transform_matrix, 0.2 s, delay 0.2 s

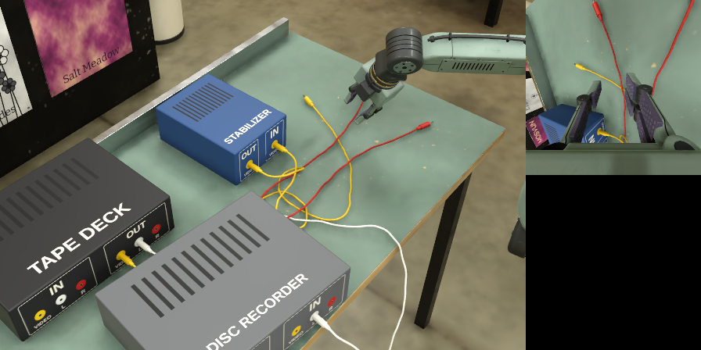R 661 -305 94, 40 -28 -87, -82 33 -48, 40. Base. Camera 322 845 1038, 32 -64 -70, -90 -44 -1
matrix: -0.418 -0.817 0.398 0.661 -0.903 0.325 -0.281 -0.305 0.100 -0.477 -0.873 0.094; gripper: 0.040
base: 0.000 0.000 0.000

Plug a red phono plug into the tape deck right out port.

matrix: -0.183 -0.910 0.371 0.651 -0.937 0.046 -0.347 -0.357 0.298 -0.411 -0.861 0.092
